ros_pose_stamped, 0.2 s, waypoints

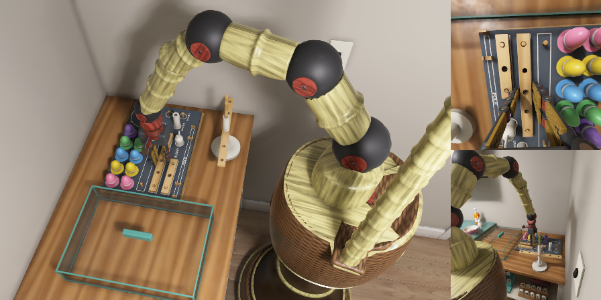R 628 -46 45, -1 0 -100, 98 20 -1, 32. Base. Camera 147 593 1236, 19 -53 -83, -93 -35 1
pose: {position: {x: 0.6281, y: -0.0463, z: 0.0453}, orientation: {x: -0.634, y: -0.773, z: 0.004, w: 0.005}}
gripper: {position: 0.0317}
base: {forward: 0.0000, left: 0.0000, turn_left: 0.000}

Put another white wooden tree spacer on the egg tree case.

pose: {position: {x: 0.6278, y: -0.0472, z: 0.0604}, orientation: {x: -0.634, y: -0.773, z: 0.003, w: 0.007}}
base: {forward: 0.0001, left: -0.0001, turn_left: 0.000}
